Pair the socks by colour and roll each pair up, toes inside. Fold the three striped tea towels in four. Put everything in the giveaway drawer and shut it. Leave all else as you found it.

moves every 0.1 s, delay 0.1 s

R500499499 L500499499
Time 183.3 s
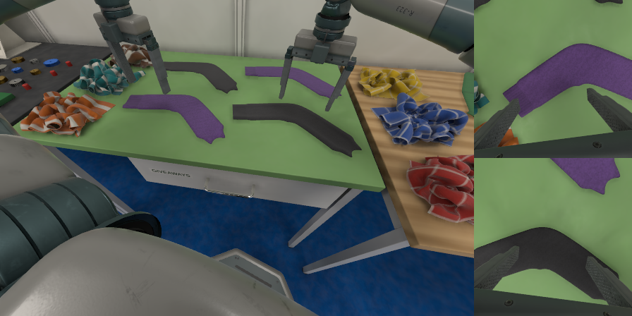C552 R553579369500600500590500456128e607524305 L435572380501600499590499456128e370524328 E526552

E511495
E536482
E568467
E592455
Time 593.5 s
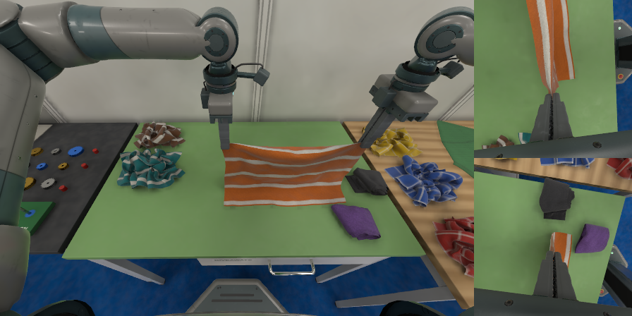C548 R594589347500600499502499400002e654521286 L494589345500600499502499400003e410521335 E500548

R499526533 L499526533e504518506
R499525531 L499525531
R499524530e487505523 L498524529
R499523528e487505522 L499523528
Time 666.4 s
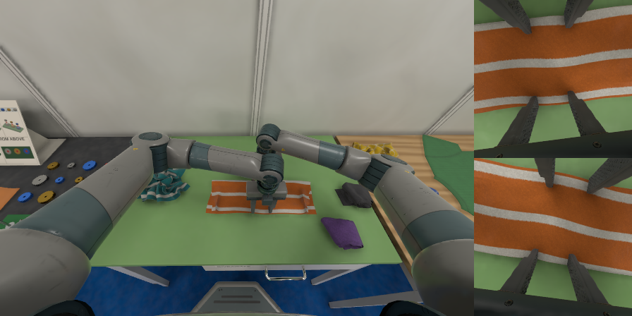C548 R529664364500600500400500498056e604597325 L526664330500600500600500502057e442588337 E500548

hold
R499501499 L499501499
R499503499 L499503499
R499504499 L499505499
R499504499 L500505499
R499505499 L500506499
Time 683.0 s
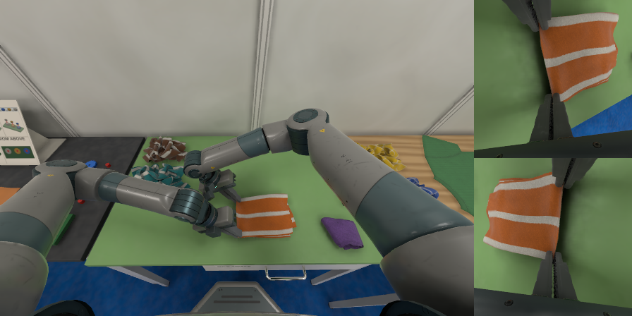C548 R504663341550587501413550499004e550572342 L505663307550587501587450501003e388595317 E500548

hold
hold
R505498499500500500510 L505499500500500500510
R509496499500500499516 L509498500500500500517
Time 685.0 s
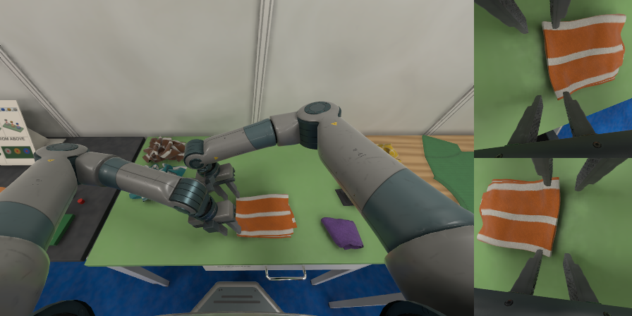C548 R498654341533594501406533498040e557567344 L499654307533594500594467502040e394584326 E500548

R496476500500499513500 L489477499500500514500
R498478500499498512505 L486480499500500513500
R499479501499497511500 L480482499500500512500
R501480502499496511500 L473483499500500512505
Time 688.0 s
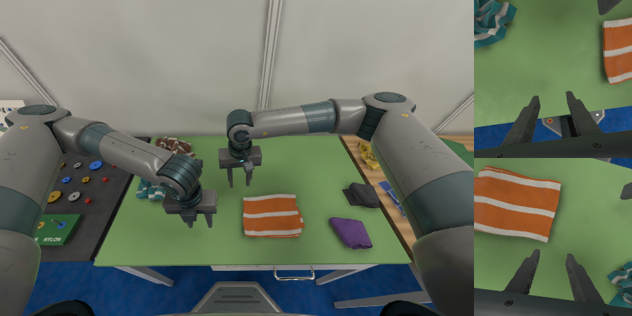C548 R506637344500600500401500489050e590560341 L474640307500600500600500502051e393563331 E500548

R518499499 B500513500
R519499499 B500514500
R520499499 B500515500
R520499499 B500515500
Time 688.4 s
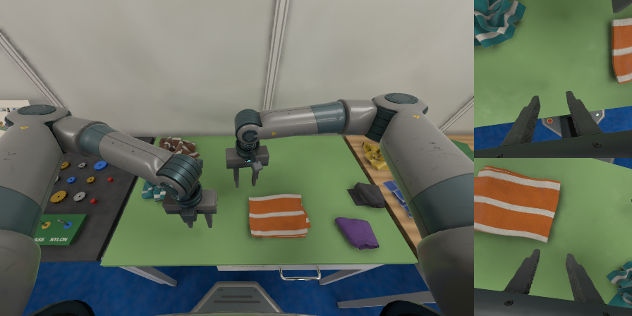C548 R511637344500600500401500489050e595560340 L474640307500600500600500502051e394563331 E500548

R520500499e518496494 B500516500
R521500499 B500516500
R522499499 B500516500
R523499499 B500516500
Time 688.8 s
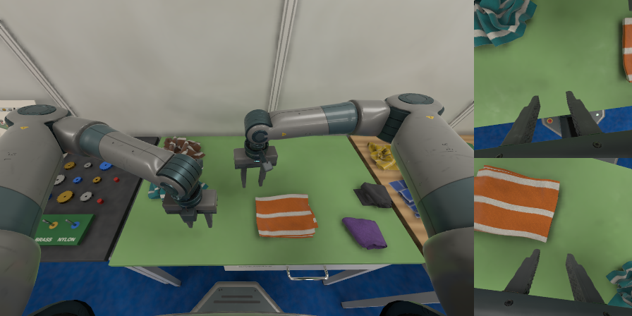C548 R518637344500600500401500489050e602559337 L474640307500600500600500502051e393563331 E500548

R523499499 B500517500
R523499499 B500518500
R523499499 B500518500
R523499499 B500517500
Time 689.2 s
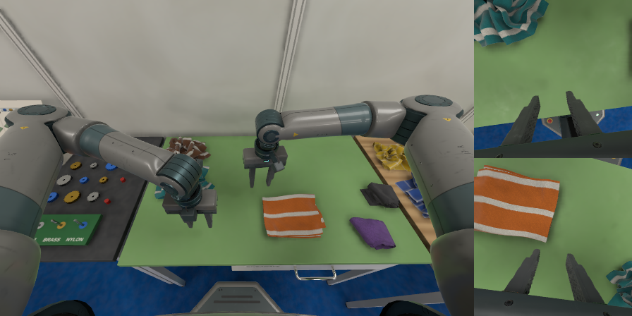C548 R526637344500600500401500489050e609559334 L474640307500600500600500502051e393563331 E500548

R524499499 B500517500
R524499499 B500517500
R524499499 B500517500
R522499499 B500517500
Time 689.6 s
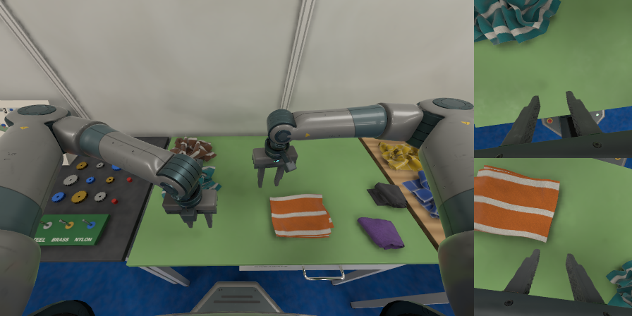C548 R533637344500600500401500489050e616559331 L474640307500600500600500502051e393563331 E500548

R522499499 B500517500
R522499499 B500516500
R522499499 B500516500
R522499499 B500516500
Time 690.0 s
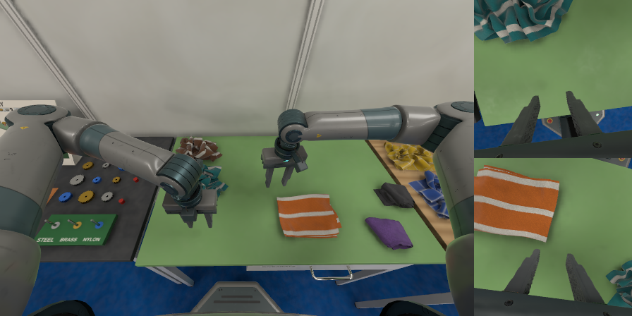C548 R539637344500600500401500489050e622558328 L474640307500600500600500502051e394563331 E500548

R520500498 B500515500
R519499499e516496489 B500514500
R518499499 B500513500
R518499499 B500513500
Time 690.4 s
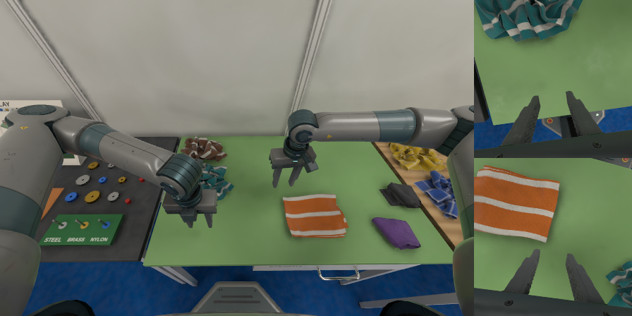C548 R547637344500600500401500489050e628558323 L474640307500600500600500502051e393563331 E500548

R517499499 B500512500
R516499499 B500512500
R515499499 B500511500
R513499499 B500510500
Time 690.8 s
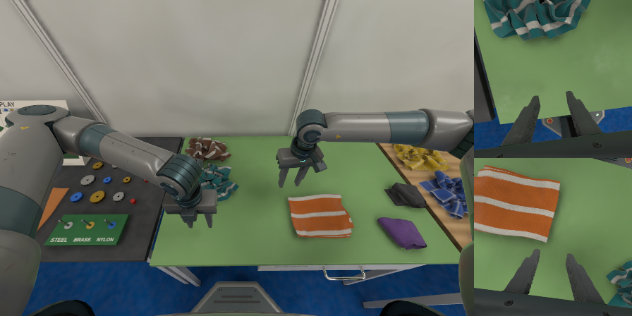C548 R552637345500600500401500489050e632557320 L473640307500600500600500502051e393563331 E500548

R512500499 B500509500
R511500499 B500508500
R510499499 B500507500
R509499499 B500506500
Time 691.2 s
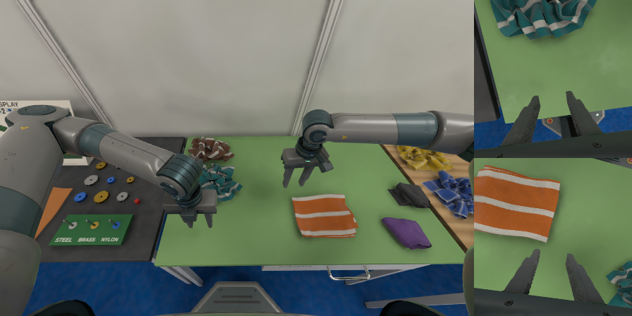C548 R555638345500600500401500489050e635557318 L474640307500600500600500502051e393563331 E500548

R507499499 B500505500
R506499499 B500504500
hold
R503499499 B500501500
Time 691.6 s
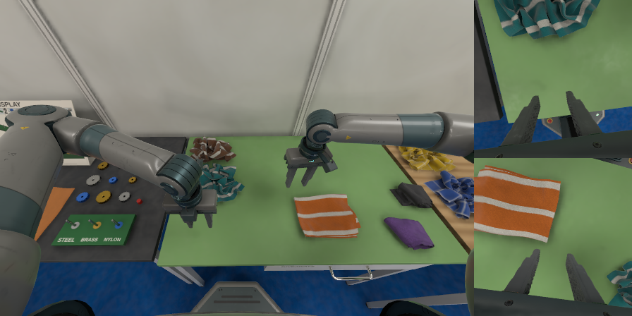C548 R558638345500600500401500489050e636557316 L474640308500600500600500502051e393563331 E500548

hold
hold
hold
hold
R483499503500494500500 L489499508
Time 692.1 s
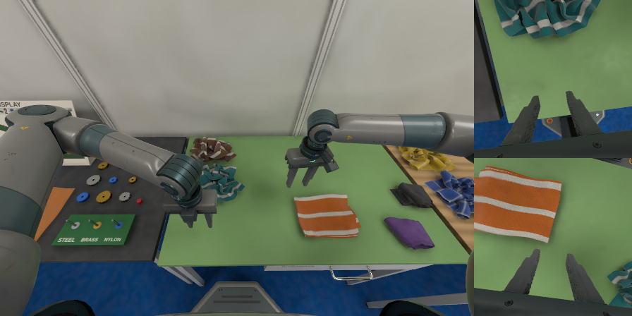C548 R558638345500600500401500489050e636557316 L473640308500600500600500502051e393563331 E500548

R467500507500488500500 L479499518
R454501510500483500500 L471499526
R450502511500481500500 L468499529
R451502511500481500500 L469499529
